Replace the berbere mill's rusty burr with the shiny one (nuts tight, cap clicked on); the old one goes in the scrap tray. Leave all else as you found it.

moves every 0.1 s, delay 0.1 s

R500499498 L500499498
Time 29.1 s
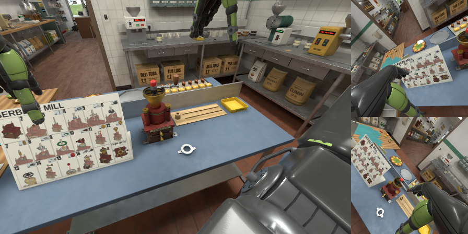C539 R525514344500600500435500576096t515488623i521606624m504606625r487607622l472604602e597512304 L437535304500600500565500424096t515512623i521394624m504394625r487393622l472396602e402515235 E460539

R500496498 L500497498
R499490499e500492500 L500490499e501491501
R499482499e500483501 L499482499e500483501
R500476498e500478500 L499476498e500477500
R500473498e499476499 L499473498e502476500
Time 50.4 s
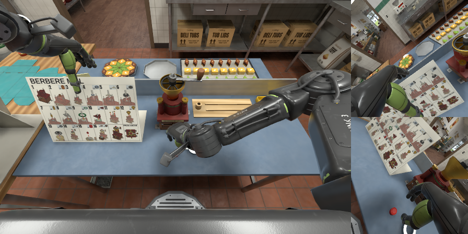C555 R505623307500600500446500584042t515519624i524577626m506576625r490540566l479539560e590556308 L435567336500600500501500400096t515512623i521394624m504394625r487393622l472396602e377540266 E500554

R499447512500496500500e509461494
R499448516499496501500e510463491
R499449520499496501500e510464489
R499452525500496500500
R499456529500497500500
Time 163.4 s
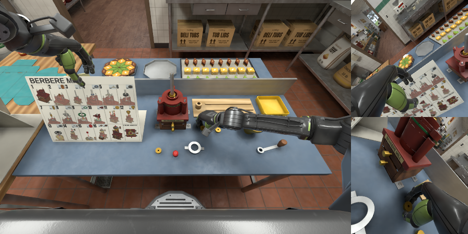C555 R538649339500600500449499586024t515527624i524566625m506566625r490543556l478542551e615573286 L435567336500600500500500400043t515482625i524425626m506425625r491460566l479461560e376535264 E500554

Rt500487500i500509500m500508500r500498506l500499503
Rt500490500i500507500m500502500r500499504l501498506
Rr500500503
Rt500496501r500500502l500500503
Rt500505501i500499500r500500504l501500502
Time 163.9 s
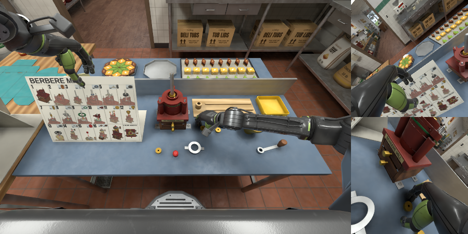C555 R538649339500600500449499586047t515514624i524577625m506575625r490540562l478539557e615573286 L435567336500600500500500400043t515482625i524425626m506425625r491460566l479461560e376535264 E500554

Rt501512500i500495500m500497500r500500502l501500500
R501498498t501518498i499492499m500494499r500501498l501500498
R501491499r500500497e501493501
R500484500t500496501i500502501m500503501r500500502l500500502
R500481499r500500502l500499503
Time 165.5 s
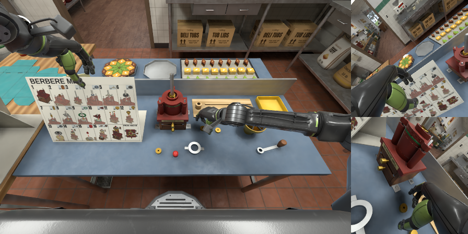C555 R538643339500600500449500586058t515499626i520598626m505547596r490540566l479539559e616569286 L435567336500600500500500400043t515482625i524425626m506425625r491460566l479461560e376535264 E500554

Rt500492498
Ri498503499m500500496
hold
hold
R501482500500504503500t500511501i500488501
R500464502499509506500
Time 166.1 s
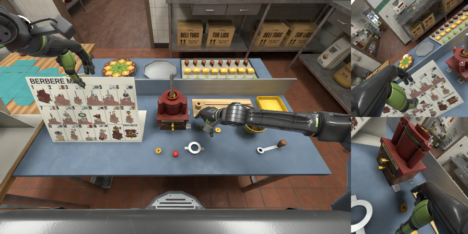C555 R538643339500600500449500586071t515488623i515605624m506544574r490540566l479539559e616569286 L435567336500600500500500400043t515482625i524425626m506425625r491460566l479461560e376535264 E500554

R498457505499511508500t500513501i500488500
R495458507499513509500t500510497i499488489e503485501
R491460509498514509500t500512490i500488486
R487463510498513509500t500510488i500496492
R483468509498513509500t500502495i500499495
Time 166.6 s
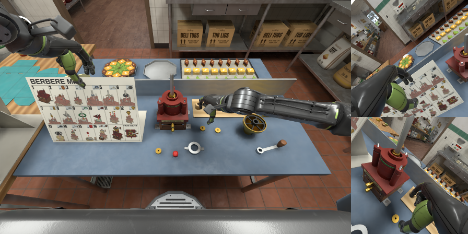C555 R535622342485599500469495595041t515507622i515582617m506544574r490540566l479539559e618563286 L435568336500600500500500400043t515482625i524425626m506425625r491460566l479461560e376536264 E500554

R480472509499514510500t500502494
R477475510499514510500t500503499i500495497r500500499
R475476510499513509500t500502496i500499499r499500500
R473478510499513509500r500500501
R470481509499514510500r500500501e476500520
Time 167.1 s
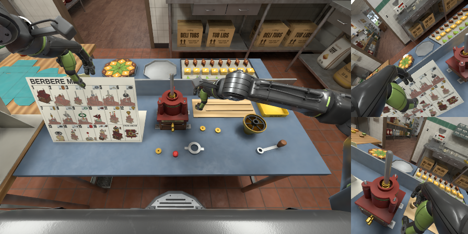C555 R523607348468595503495495600033t515513612i515579611m506544574r490540566l479539559e611563293 L435568336500600500500500400043t515482625i524425626m506425625r491460566l479461560e376536264 E500554

R466483509499514510500t500500499i500501500
R463487509499513509500
R464497508499512508500
R469506506499509507500
R482506503500505504500
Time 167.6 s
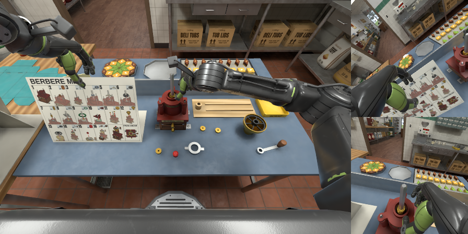C555 R504600354454588511521499598034t515513610i515581611m506544574r490540567l479539559e595565304 L435568336500600500500500400043t515482625i524425626m506425625r491460566l479461560e376536264 E500554

hold
hold
R502499498500500500500
hold
R500501499
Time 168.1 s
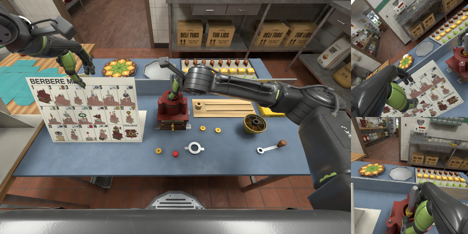C555 R499602355452587513525500597034t515513610i515581611m506544574r490540567l479539559e590568305 L435568336500600500500500400043t515482625i524425626m506425625r491460566l479461560e376536264 E500554

R502510499
R504520498e504508496
R505520498
R503514498
R502507498
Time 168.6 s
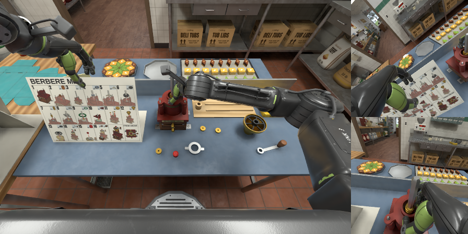C555 R500609355452587512525500597034t515513610i515581611m506544574r490540567l479539559e591571304 L435568336500600500500500400043t515482625i524425626m506425625r491460566l479461560e376536264 E500554

hold
Rt499499500
R501502499
Rt500504497i501495497
hold
R501501499t500505497
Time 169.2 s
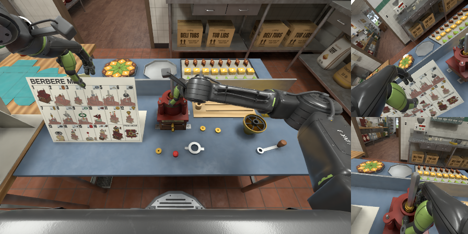C555 R500610355452587513525500597033t516513609i516580610m506544574r490540567l479539559e591572304 L435568336500600500500500400043t515482625i524425626m506425625r491460566l479461560e376536264 E500554

R501500499t500502500i500499500r500500499
Rt499506500i500494500m500500498r500500497l500501498
Rt500510499i501490498m500500497l501500497
Rt500512498i501489497r500500497l501501497
Rm500500497r500500497l501501497
Rm500500497r500500497
Rt501511498m500500497r500500497l500500498
Rm500500497r500500497l500500498
R501498499
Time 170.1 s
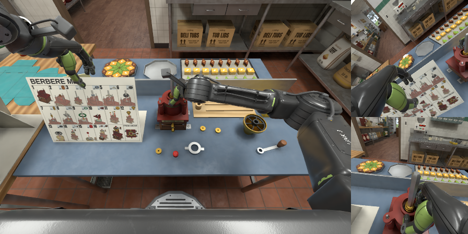C555 R500610355452587513525500597029t516517608i516577609m506544568r490540561l479540555e591572304 L435568336500600500500500400043t515482625i524425626m506425625r491460566l479461560e376536264 E500554

R501492499m500500497r500501497l500501498
R501484499
R500473499m500500497l500501498
R501463499e499479506
R501455499m500501498r500501499l500501499e498474507
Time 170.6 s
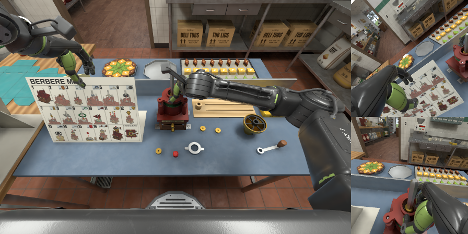C555 R500605354452587512525500597029t516517608i516577609m506544564r490541557l478541552e591569304 L435568336500600500500500400043t515482625i524425626m506425625r491460566l479461560e376536264 E500554

R501452498e498474506
R500450498e498475505
R501450499r499501499e495473505
R505450500e498473503
R511454499500501500500e503477500
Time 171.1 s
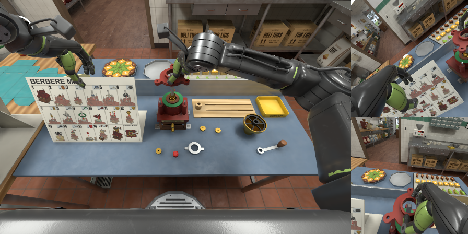C555 R500579355452587513525500597029t516517608i516577609m506545562r490542556l478542551e590555307 L435568336500600500500500400043t515482625i524425626m506425625r491460566l479461560e376536264 E500554

R527470496e518487491
R542491492500502501500e535498482
R547512487
R543523483500502500500
R538531481500502500500
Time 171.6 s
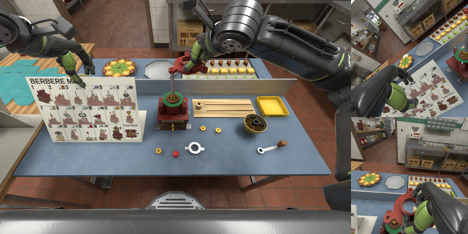C555 R516569352452586514528500596029t516517608i516577609m506545562r490542556l478542551e603550301 L435568336500600500500500400043t515482625i524425626m506425625r491460566l479461560e376535264 E500554

R534534479499502500500
R532535478499502500500
R530535477500502500500
R529537476500502500500
R528538475500502499500e523509464
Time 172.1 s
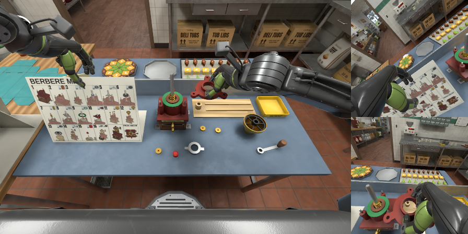C555 R534588341452586516532500595029t516517608i516577609m506545562r490542556l478542551e620560283 L435567336500600500500500400043t515482625i524425626m506425625r491460566l479461560e376536264 E500554

R526538475500503499500e521505465
R525538475500503500500
R524539474499502500500
R523540474499502500500
R521539474500502500500
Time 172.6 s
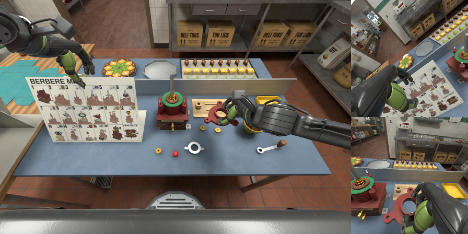C555 R548610328453587517536501593029t516517608i516577609m506545562r490542556l478542551e631564264 L435567336500600500500500400043t515482625i524425626m506425625r491460566l479461560e376536264 E500554

R521540473500503500500
R520540473
R519541474500502500500
R518541475500502499500
R515540477
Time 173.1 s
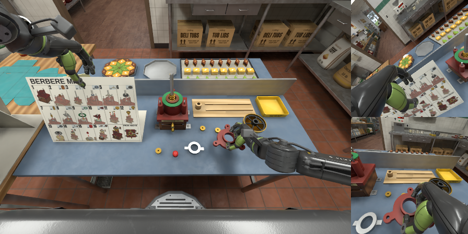C555 R559632314454586519540501592029t516517608i516577609m506545562r490542556l478542551e635565249 L435567336500600500500500400043t515482625i524425626m506425625r491460566l479461560e376536265 E500554

R510534483
R505526490500501500500
R502519496e497509505
R500513498e497507506
R500505500
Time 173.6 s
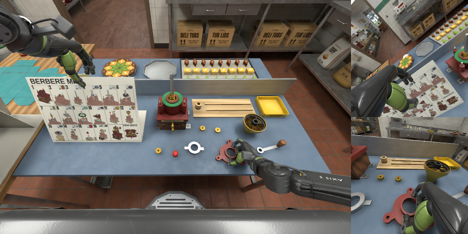C554 R563650307454587520542501591029t516517608i516577609m506545562r490542556l478542551e634569248 L435567336500600500500500400043t515482625i524425626m506425625r491460566l479461560e376536265 E500554

hold
hold
hold
R500505499500500500500t500506499i500495499
Rt499500500i500499500
Rt499498503i500502500
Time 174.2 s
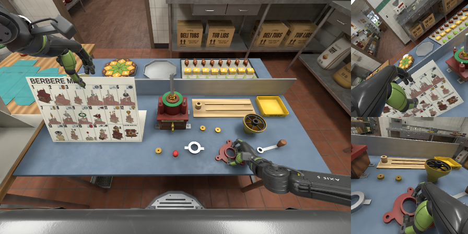C554 R563650307454586521541500591030t517516607i516577608m506545562r490542556l478542551e634570248 L435567336500600500500500400043t515482625i524425626m506425625r491460566l479461560e376536265 E500554

Rt499497505i499503501
hold
Rt499497505
R500503499t498496505
R500499500i500501501
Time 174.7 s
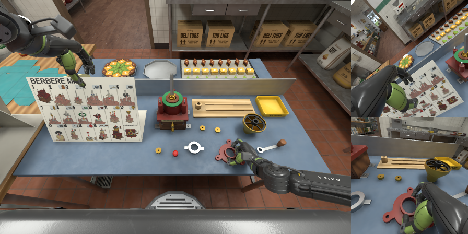C554 R564650307454586521541500591031t518516609i515580609m506545562r490542556l478542551e634569248 L435567336500600500500500400043t515482625i524425626m506425625r491460566l479461560e376536265 E500554

R499492500t497495505
R499484500t497495503
R500482500t499499499i500501502m500499502r500499502l500499501
R500489499t500502496m500498507r500499504l501498503
Rt500502496m500498507l501498506
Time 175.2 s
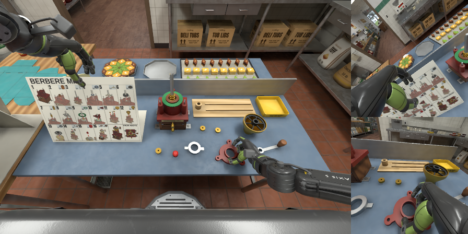C555 R564644307454587520541500591036t515511613i515581611m506545563r490542557l478542551e635566246 L435567336500600500500500400043t515482625i524425626m506425625r491460566l479461560e376535265 E500554

Rm500499507r500499507l500499504
Rm500500505
R496492506500498500500t500496508i499508512m500501504r500499505l500500502
R489480518500495500500t501486514i500523513
R482470527500491500500t497476511i500522509
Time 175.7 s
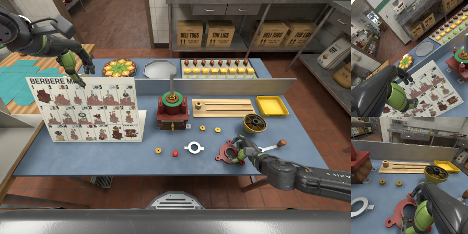C554 R562642309454587520540500592039t515511615i514587619m506544573r490540565l478540557e635566247 L435567336500600500500500400043t515482625i524425626m506425625r491460566l479461560e376535265 E500554

R478466531500488500500t499480505m500500501l501500502
R477465532501487499500t501490500
R476464532501486499500t501496499
R475465532501485500500l500499501e492493530
R473466531500483500500e490492533
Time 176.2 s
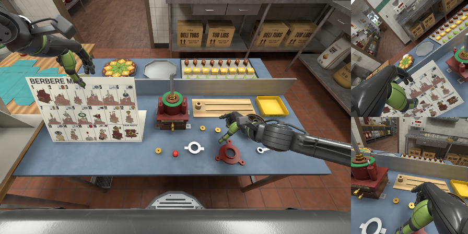C555 R550624326452587509517499599071t515489623i515606624m506544574r490540566l479540559e633565257 L435567336500600500500500400043t515482625i524425626m506425625r491460566l479461560e376535265 E500554

R471466530500483499500t500499500e487494535
R469467529501483499500e485493536
R468468528501483500500e481489538
R467469527501483500500
R465471526501484499500
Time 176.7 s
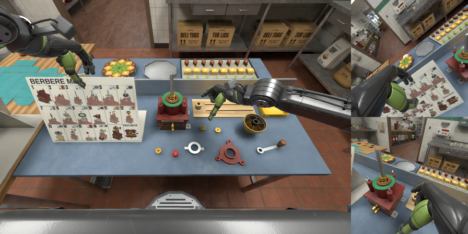C555 R533607342452588493484499599072t515487623i515605624m506544574r490540566l478539560e625560276 L435568336500600500500500400043t515482625i524425626m506425625r491460566l479461560e376536264 E500554

R461473524501484499500
R458477521500485500500
R455482518500486500500
R456494513501488500500
R462510506501490500500e468506522
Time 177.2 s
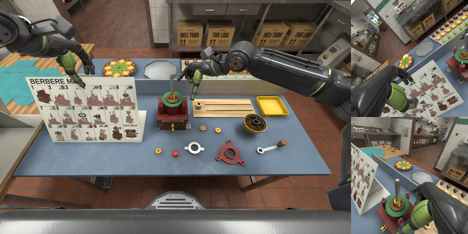C555 R511595354457588480456499590072t515487623i515605624m506544574r490540566l478539560e608556296 L435568336500600500500500400043t515482625i524425626m506425625r491460566l479461560e376536264 E500554

R475515501501494500500e479505513
R490509499e491504505
R499501498
hold
hold
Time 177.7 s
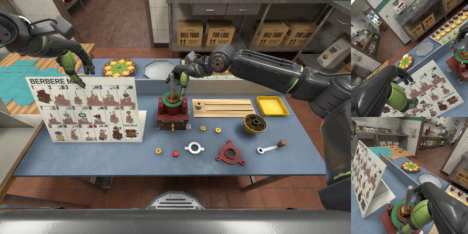C555 R502600355459588478450498586072t515487623i515605624m506544574r490540566l478539560e599558303 L435568336500600500500500400043t515482625i524425626m506425625r491460566l479461560e376536264 E500554

hold
R500510499500499500500t500501500i500499500
R499519499t500507502i500494502m500500499r500500499l501500499
R500521499t500501500i501500500m501500500r501500500l501500500
R501518499t500501500i501500500m501500500
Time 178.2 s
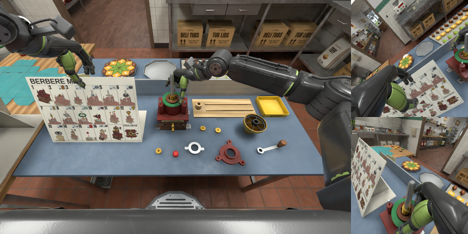C555 R501605355459588477449498586067t515491624i515603625m506544574r490540566l479539559e598560303 L435568336500600500500500400043t515482625i524425626m506425625r491460566l479461560e376536264 E500554

R501517499t500498500i500501500m500500501r500500501
R501516499
R501509499
hold
hold
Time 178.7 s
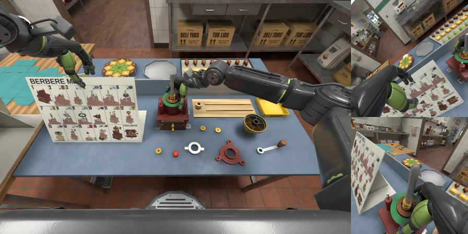C555 R501613355459588477449498586069t515490623i515603624m506544575r490540566l479539560e597565302 L435568336500600500500500400043t515482625i524425626m506425625r491460566l479461560e376536264 E500554

hold
hold
R501498498
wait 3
Rt500508501i500493501
hold
Ri500493501
Rt500501500i500498500
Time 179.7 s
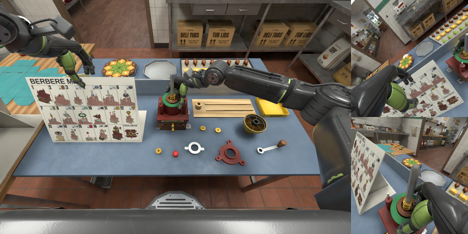C555 R501613354459588477449498586061t515495624i515599625m506544575r490540566l479539560e598565302 L435568336500600500500500400043t515482625i524425626m506425625r491460566l479461560e376536264 E500554

Rt500505501i500494501m500500499r500501499l500500499
Rt500510502i500489502m500500497r500500497l500500497
Rt500513502i500487502l501500497
Rm500500497r500500497
Rt500513501i501487501m500500497r500500497l501501497
Ri501487502m500500497r500500497
Rm500500497r500500497
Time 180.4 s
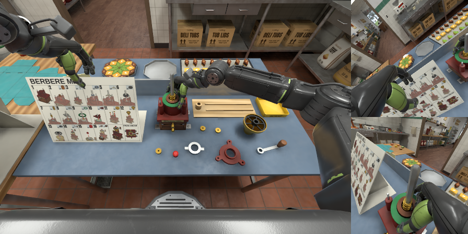C555 R501613354459588477449498586059t515496625i515597625m506544570r490540562l479539556e598565302 L435568336500600500500500400043t515482625i524425626m506425625r491460566l479461560e376536264 E500554

Rm500500497r500500497l500500498
hold
R501495499m500500497r500501497l500500498
R501489499
R501478499m500500497l500501499
R501469499e502483502
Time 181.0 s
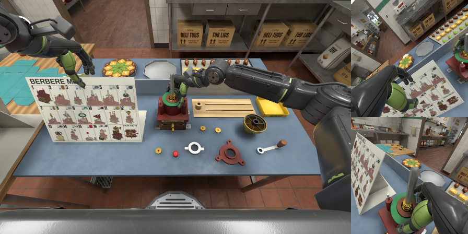C555 R501611355459588477449498586059t515497624i515597626m506544565r490541558l479540552e598564302 L435568336500600500500500400043t515482625i524425626m506425625r491460566l479461560e376536264 E500554

R501460498m500501498r499501499l500501499
R501454499
R501451499
R500450498r500502499l500501499
R504452498500500500500e500476500 Le500500501
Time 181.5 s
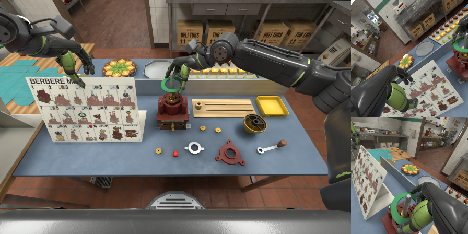C555 R502590355459588478449498586059t515497624i515597626m506545563r490541557l478541551e599554303 L435567336500600500500500400043t515482625i524425626m506425625r491460566l479461560e376536264 E500554

R513457499500501500500
R527471497500502500500
R541492491500504500500
R547509486500505500500
R546520481500505500500
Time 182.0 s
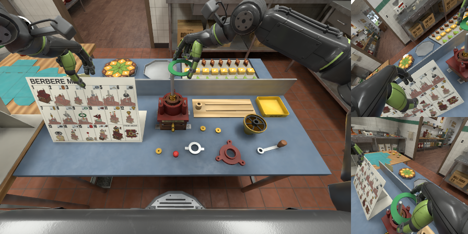C555 R512573353458589479452498588059t515497624i515597626m506545563r490543556l478542550e606546298 L435568336500600500500500400043t515482625i524425626m506425625r491460566l479461560e377536264 E500554

R542525478500506500500e535510466
R538528476499506500500e532507464
R535530474499506500500
R533532473500507500500
R532533473500507500500
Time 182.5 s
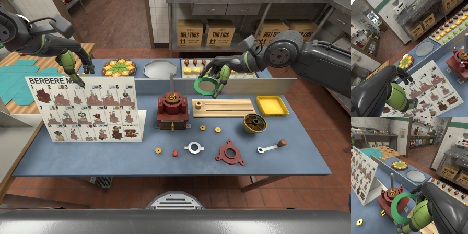C555 R534586342456588484463498593059t515497624i515597626m506545563r490543556l478542550e624551279 L435567336500600500500500400043t515482625i524425626m506425625r491460566l479461560e376536264 E500554

R530534472500507500500
R528535471499507500500
R527535471499506500500
R526536471500506500500
R524537470500506500500
